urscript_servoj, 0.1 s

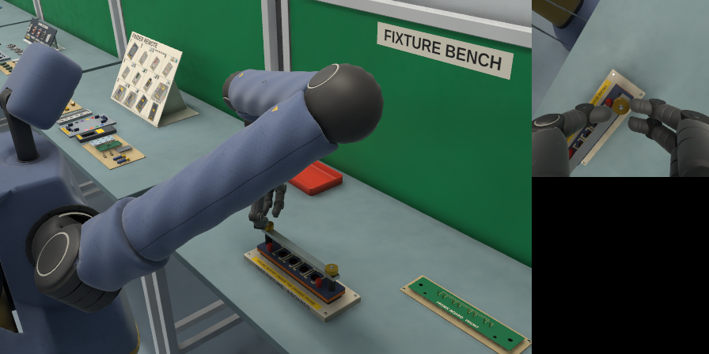R joints 130 31 -109 131 -70 27 149, 543 -84 117, 0 0 -100, 76 65 0, 24, tips 0 -24 156, 15 22 159, -15 22 159. Torso joints 466. Base. Camera -38 -1177 927, 41 77 -49, 87 -50 -5
servoj([2.2705, 0.5445, -1.9039, 2.2895, -1.2180, 0.4753, 2.5945])
rq_move(215)
set_thumb([0.000, -0.024, 0.156])
set_index([0.015, 0.022, 0.159])
set_middle([-0.015, 0.022, 0.159])
set_torso([0.466])
set_base([0.000, 0.000, 0.0000])

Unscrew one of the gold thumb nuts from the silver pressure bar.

servoj([2.2391, 0.5456, -1.9056, 2.3040, -1.2130, 0.4309, 2.7294])
rq_move(209)
set_thumb([0.000, -0.027, 0.158])
set_index([0.015, 0.025, 0.160])
set_middle([-0.015, 0.025, 0.160])
set_base([0.000, 0.000, -0.0004])
